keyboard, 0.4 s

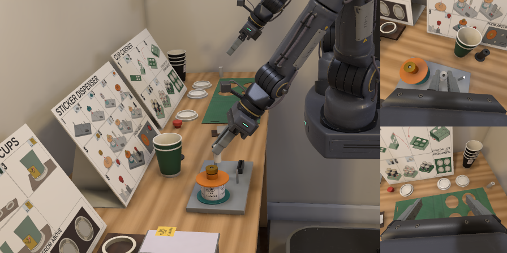R 131 446 1800, -64 74 18, 27 0 96, 110. L 31 538 1128, -64 76 0, 0 0 100, 17. Base. Camera 1444, -3 39 92, 100 7 0

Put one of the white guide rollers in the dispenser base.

L> a15 f9 w2 x17
